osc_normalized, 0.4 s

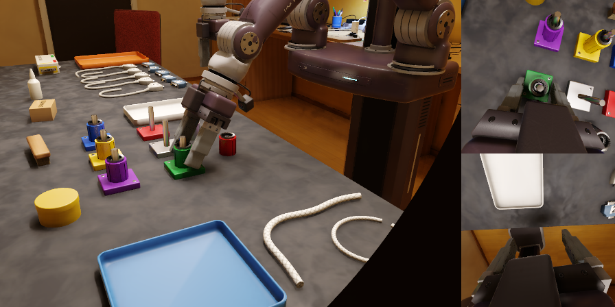R 396 -198 104, 0 0 -100, 0 -100 0, 94. L 674 137 32, 51 -4 -86, -6 -100 1, 56. Camera 980 721 328, -52 -75 -41, -82 57 0

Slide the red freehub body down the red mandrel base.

[0.000, 0.001, 0.000, 0.000, 0.000, 0.000, -1.00, 0.000, 0.004, 0.061, 0.000, 0.000, 0.000, -0.19]
